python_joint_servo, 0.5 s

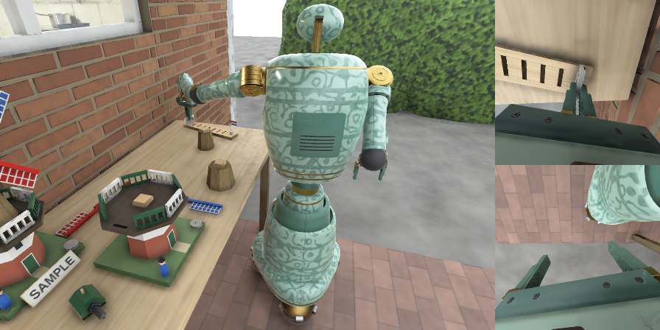R joints -39 -8 23 138 159 107 125, 134 -320 649, -1 0 -100, 0 100 0, 110. L joints 60 58 -28 46 94 -111 -16, 503 637 795, 1 0 -100, 48 88 0, 7. Torso joints 236. Base. Camera -1038 183 1402, 86 6 -51, 7 -100 -1
right.servo_j([-0.677, -0.134, 0.400, 2.402, 2.776, 1.864, 2.180])
right.gripper.move(0.110)
left.servo_j([1.044, 1.005, -0.487, 0.806, 1.648, -1.933, -0.284])
left.gripper.move(0.007)
torso.move(0.236)
base.move(0.000, 0.000, 0.000)

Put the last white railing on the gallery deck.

left.servo_j([0.776, 1.247, -0.438, 1.280, 1.917, -1.969, 0.194])
left.gripper.move(0.000)
